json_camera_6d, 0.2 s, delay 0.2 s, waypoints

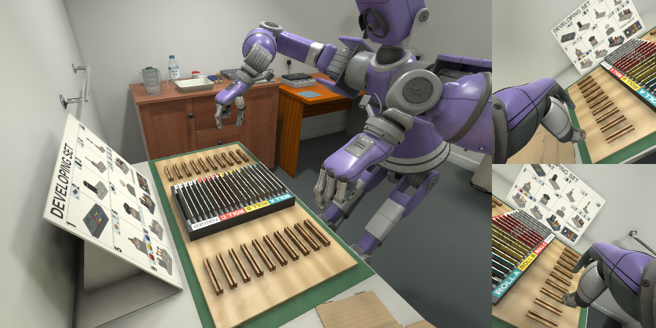R -54 -131 854, -2 86 51, -90 21 -37, 30, tips 15 16 124, 15 78 125, 6 43 75, -10 40 66. L 173 69 506, 0 85 53, 90 -23 38, 29, tips 15 -16 125, 15 -77 126, 6 -43 74, -10 -41 66. Base. Camera 1348, 0 -85 -52
{"right": {"position": [-0.054, -0.131, 0.854], "rotation": [0.428, 0.471, -0.771, -0.904, 0.208, -0.375], "gripper": 0.030, "thumb": [0.015, 0.016, 0.124], "index": [0.015, 0.078, 0.125], "middle": [0.006, 0.043, 0.075], "ring": [-0.010, 0.040, 0.066]}, "left": {"position": [0.173, 0.069, 0.506], "rotation": [-0.444, -0.475, 0.760, 0.896, -0.232, 0.378], "gripper": 0.029, "thumb": [0.015, -0.016, 0.125], "index": [0.015, -0.077, 0.126], "middle": [0.006, -0.043, 0.074], "ring": [-0.010, -0.041, 0.066]}, "base": [0.000, 0.000, 0.000]}

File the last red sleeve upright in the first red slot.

{"right": {"position": [-0.057, -0.174, 0.901], "rotation": [0.443, 0.469, -0.764, -0.897, 0.231, -0.378], "gripper": 0.030, "thumb": [0.015, 0.016, 0.124], "index": [0.016, 0.077, 0.125], "middle": [0.007, 0.043, 0.074], "ring": [-0.010, 0.040, 0.065]}, "left": {"position": [0.173, 0.069, 0.506], "rotation": [-0.445, -0.470, 0.762, 0.895, -0.225, 0.384], "gripper": 0.029, "thumb": [0.015, -0.016, 0.125], "index": [0.014, -0.078, 0.126], "middle": [0.007, -0.043, 0.073], "ring": [-0.010, -0.041, 0.065]}, "base": [0.001, -0.001, 0.000]}
